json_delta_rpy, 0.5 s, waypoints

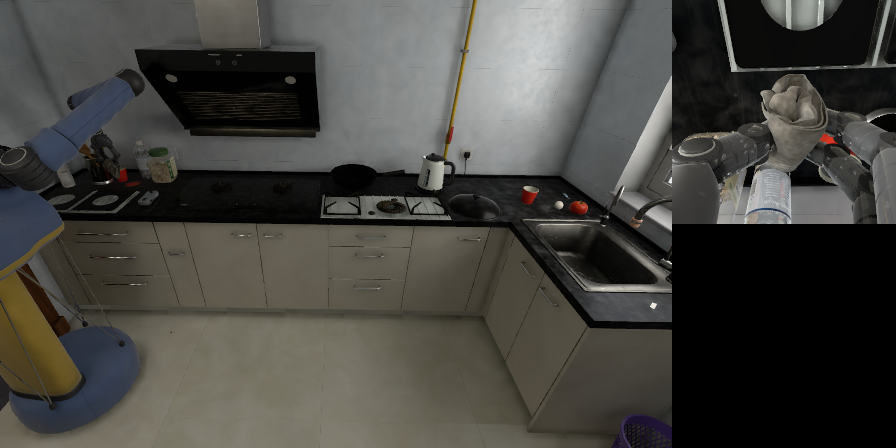R 757 13 1020, 20 0 -98, 0 100 0, 16, tips 0 -10 176, 15 31 177, -15 25 178. Base. Camera -949 -1490 1754, 85 8 -53, 11 -99 1

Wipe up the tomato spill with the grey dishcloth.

{"arm": {"position": {"x": 0.0, "y": -0.6, "z": 0.2}, "rotation": {"roll": 0.1, "pitch": 0.0, "yaw": -0.1}, "grip": 0.01, "thumb": {"thumb_x": 0.0, "thumb_y": 6.3, "thumb_z": -2.7}, "index": {"index_x": 0.0, "index_y": -3.0, "index_z": -0.5}, "middle": {"middle_x": 0.0, "middle_y": -8.2, "middle_z": -2.8}}, "base": {"forward": -0.5, "left": 15.7, "turn_left": -0.1}}
